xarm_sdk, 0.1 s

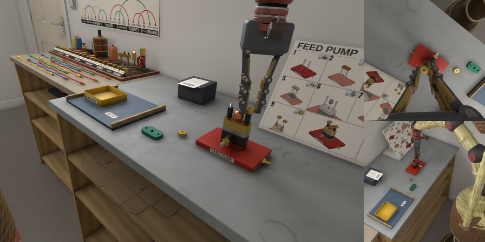R 699 21 1003, 0 0 -100, -82 57 0, 22. Camera 312 -327 1194, 45 77 -45, 88 -48 6
arm.set_servo_cartesian([698.6, 20.6, 1003.0, 179.9, -0.2, -124.5])
arm.set_gripper_position(141)

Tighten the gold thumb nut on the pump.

arm.set_servo_cartesian([698.5, 21.3, 1003.3, 180.1, -0.2, -151.0])
arm.set_gripper_position(78)
